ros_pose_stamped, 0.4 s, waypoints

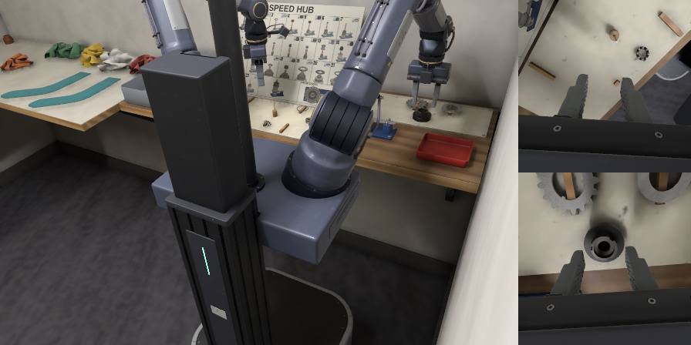R 548 -285 904, 0 0 -100, 0 -100 0, 46. L 384 197 978, 0 0 -100, -84 -54 0, 37. Base. Camera -661 -476 1501, 67 46 -58, 51 -86 -9
right_pose: {position: {x: 0.5480, y: -0.2850, z: 0.9040}, orientation: {x: 1.000, y: 0.001, z: 0.000, w: 0.002}}
right_gripper: {position: 0.0463}
left_pose: {position: {x: 0.3838, y: 0.1971, z: 0.9780}, orientation: {x: -0.878, y: 0.478, z: 0.000, w: 0.001}}
left_gripper: {position: 0.0373}
base: {forward: 0.0000, left: 0.0000, turn_left: 0.000}

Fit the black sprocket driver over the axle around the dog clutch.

right_pose: {position: {x: 0.5475, y: -0.2847, z: 0.8739}, orientation: {x: 1.000, y: 0.001, z: -0.001, w: -0.002}}
left_pose: {position: {x: 0.3838, y: 0.1970, z: 0.9781}, orientation: {x: -0.878, y: 0.478, z: 0.000, w: 0.001}}
base: {forward: 0.0001, left: 0.0000, turn_left: 0.000}
